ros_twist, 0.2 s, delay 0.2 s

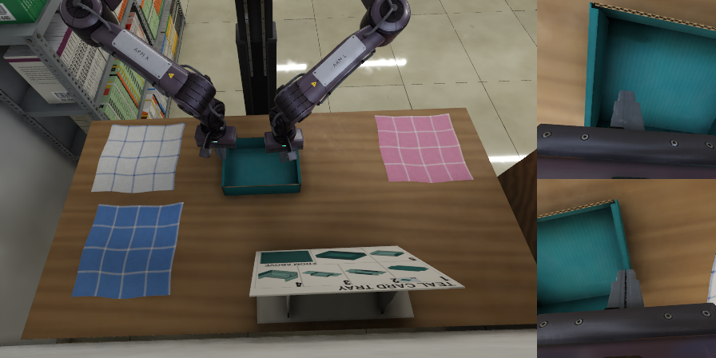R 462 -125 104, 0 0 -100, -12 -99 0, 0. L 463 67 66, 1 0 -100, 7 -100 0, 0. Base. Camera 964 11 871, -47 0 -88, 5 100 -2

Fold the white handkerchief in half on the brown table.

right_twist: {linear: {x: -0.005, y: -0.020, z: 0.011}, angular: {x: 0.00, y: 0.00, z: -0.66}}
right_gripper: {position: 0.022}
left_twist: {linear: {x: -0.023, y: -0.040, z: 0.036}, angular: {x: 0.00, y: 0.03, z: 0.67}}
left_gripper: {position: 0.011}
cmd_vel: {linear: {x: -0.002, y: 0.000}, angular: {z: 0.00}}
